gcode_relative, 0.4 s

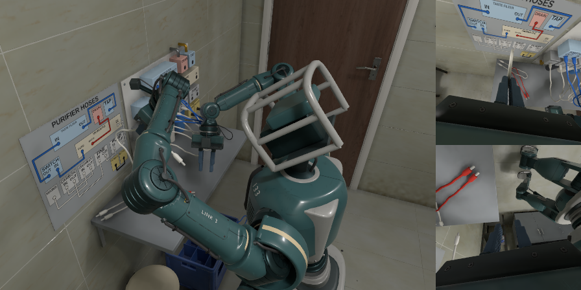R 366 -161 1035, -13 47 -87, -97 -23 2, 28. L 488 20 1271, 62 -6 -78, -9 -100 1, 5. Base. Camera -21 691 1763, 31 -77 -56, -93 -38 1

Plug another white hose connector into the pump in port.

T1 G91 G1 X15.8 Y33.0 Z-19.7 A6.8 B1.5 C-15.0 S28.0
T2 G91 G1 X-2.5 Y2.5 Z0.0 A0.0 B0.0 C0.0 S0.0
